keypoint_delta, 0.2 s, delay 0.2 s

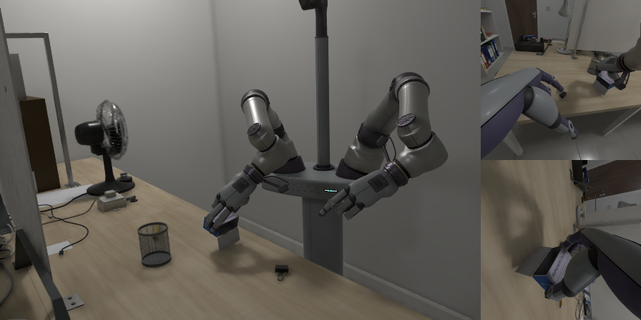R -83 438 1086, -50 77 39, -57 5 -82, 82, tips 16 1 137, 27 100 138, 5 97 138, -11 27 70. L 224 379 958, -46 73 50, 75 2 66, 53, tips 17 0 139, 27 -102 139, 5 -36 99, -11 -31 88. Camera 522, -2 24 97, 100 7 0

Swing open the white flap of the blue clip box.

R480482531523545434532517464t500509501i499495500m500496500r500500500 L500500500487500489513500512t500489498i499515500m500500500r500501499
